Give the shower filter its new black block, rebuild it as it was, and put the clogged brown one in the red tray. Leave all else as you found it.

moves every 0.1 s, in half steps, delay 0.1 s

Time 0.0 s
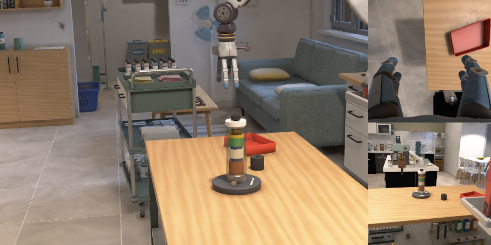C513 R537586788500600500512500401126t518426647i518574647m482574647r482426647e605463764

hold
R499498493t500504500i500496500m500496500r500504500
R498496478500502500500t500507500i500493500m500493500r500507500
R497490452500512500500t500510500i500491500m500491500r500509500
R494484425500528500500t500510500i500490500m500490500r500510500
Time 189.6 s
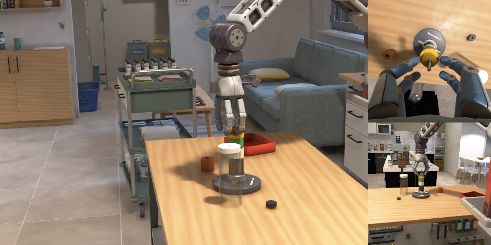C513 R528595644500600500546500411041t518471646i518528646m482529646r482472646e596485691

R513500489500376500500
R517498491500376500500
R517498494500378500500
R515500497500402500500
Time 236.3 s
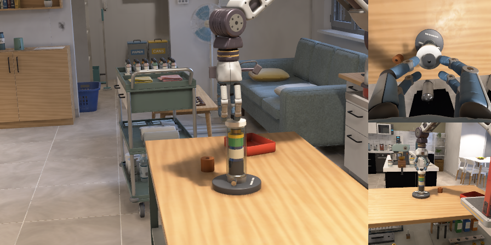C513 R528586645500600500526500403039t519472646i518527646m482527646r482473646e598481693

R509500484500376500500
R512500486500376500500
R515500490500378500500
R517498494499378502500
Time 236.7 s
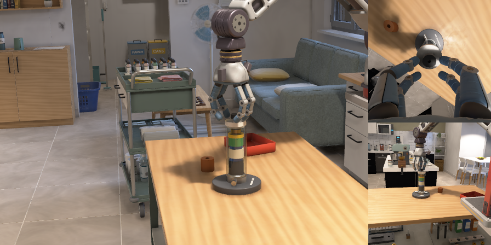C513 R530586643500600500590500456039t519472646i518527646m482527646r482473646e599481692

R518500497499384502500
R513500498500424500500
R505500499500468500500
hold
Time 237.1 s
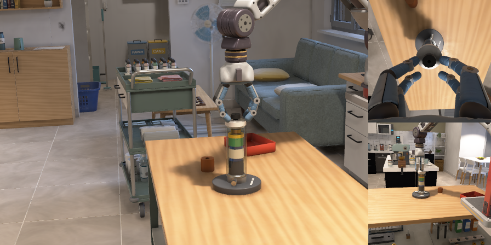C513 R533586642500600500600500510039t519472646i518527646m482527646r482473646e601479691

R500500500500500500500
hold
R498500499t500503500i500497500m500497500r500503500
R498500499500502500500t500506500i500494500m500494500r500506500
R497500501500504500500t500509500i500491500m500491500r500509500
R497500501t500507500
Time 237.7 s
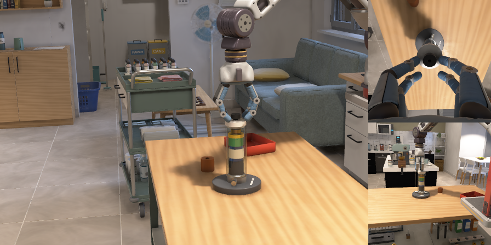C513 R533586642500600500600500509031t519477646i518524646m482523646r482477646e600480691

R498500499500502500500t500504499i500494498m500494498r500506498
R498500499500504500500t500508497i500486495m500488495r500512495
R500500500500506500500t500513495i500478491m500481492r500519492
R497500501500510500500t500513494i500478491
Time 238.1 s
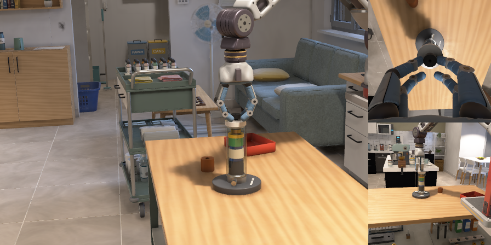C513 R532586642500600500600500506022t519482646i518520646m482512643r482488643e600480691

R496500500500524500500t500515495i500476491m500488496r500512496
R493500501500546500500
R489498503500574500500
R485500505500602500500t500515494
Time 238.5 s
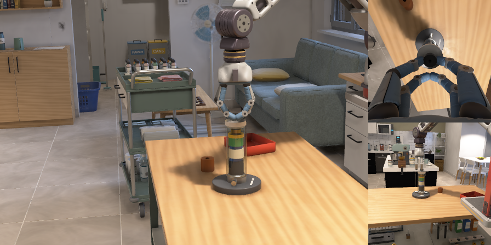C513 R531586642500600500599500484020t519483646i518519646m482506642r482494642e600480692

R483500509500618500500
R486500513500624500500
R489500515500626500500
R493500517500628500500
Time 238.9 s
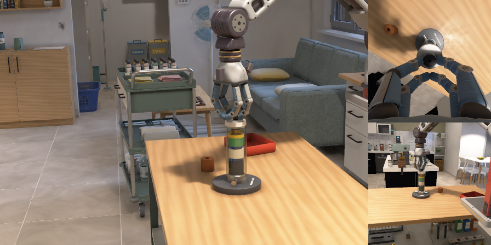C513 R528586644500600500557500418020t519483646i518519646m482506642r482494642e598481693

R496500519500626500500
R501500519500626500500
R504500516500626500500
R508500514500626500500
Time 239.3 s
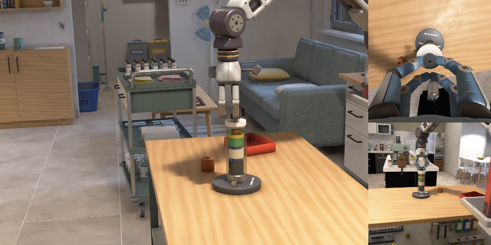C513 R528586648500600500473500404020t519482646i518518646m482506642r482494642e598480694

R511500513500626500500
R515500511500626500500
R518500505499628502500
R518500501499628502500
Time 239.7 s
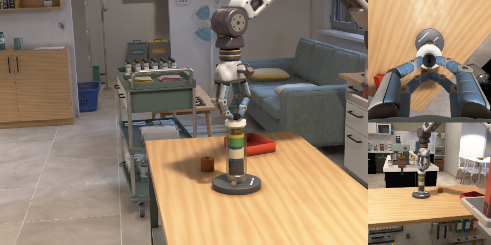C513 R530586651500600501409501458020t519482647i518518646m482506642r482494642e600477696

R518500497499626502500
R517500494500626500500
R518500489500626500500
R513500485500626500500
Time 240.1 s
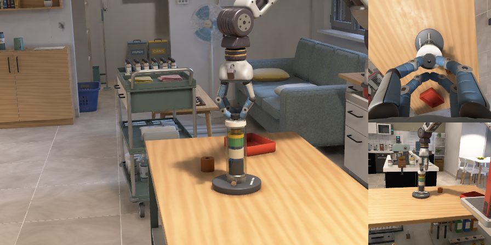C513 R534586651500600500410500543020t518482646i518518646m482506642r482494642e602475696

R510500483499626502500
R506500481499626502500
R503500479499626502500
R498500478500626500500
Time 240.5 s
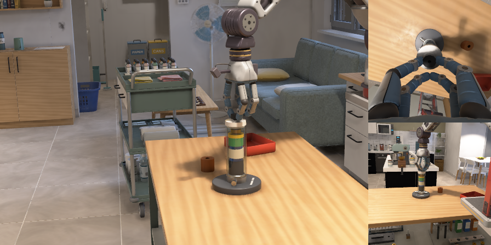C513 R537586648500600500474500597020t518482646i518518646m482506642r482494642e603475694

R494500478500626500500
R490500481500626500500
R490500485500600500500
R493500492500554500500
